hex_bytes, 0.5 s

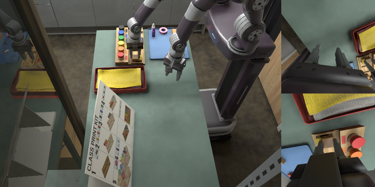R -34 1065 1050, 0 100 -1, -100 0 -3, 36. L 161 950 798, 1 100 0, -84 1 55, 50. Base. Camera 1120, 0 81 58, 100 0 0

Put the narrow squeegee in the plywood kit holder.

8027FF861800800800AFD800800800800800800768800800800
